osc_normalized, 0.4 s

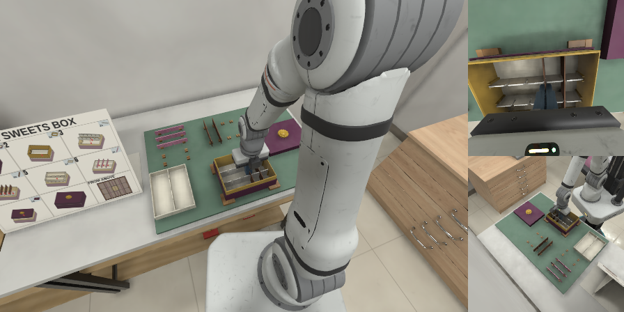R 379 82 43, 0 0 -100, 31 -95 0, 1. Camera -3 147 651, 59 -2 -80, -3 -100 0

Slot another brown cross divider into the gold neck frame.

[0.001, 0.000, -0.003, 0.000, 0.000, 0.000, 0.72]
